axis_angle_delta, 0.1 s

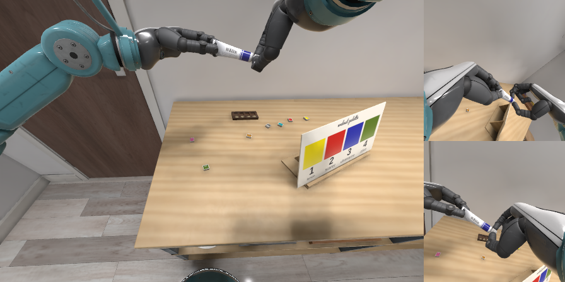R 519 -64 1105, 32 30 -90, 94 -24 25, 1, tips 18 35 106, 18 57 108, 6 45 63. L 535 19 1124, -21 -97 -10, -98 20 7, 0, tips 17 -41 123, 23 -52 125, 8 -52 124. Base. Head 3 47. Camera 220 4 1201, 68 3 -73, 5 -100 0

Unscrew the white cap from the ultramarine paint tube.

right position: 0.0 0.0 0.0; rotation: -0.52 0.64 -0.57 0.1; gripper: 0.0; thumb: 0.2 1.5 -0.8; index: 0.3 -1.5 -1.0; middle: 0.0 0.0 0.0
left position: 0.1 -0.1 0.1; rotation: 0.22 0.97 0.10 26.7; thumb: 0.2 -2.2 -1.1; index: -0.2 1.1 -0.4; middle: -0.2 1.0 -0.5
base: 0.0 0.0 0.0
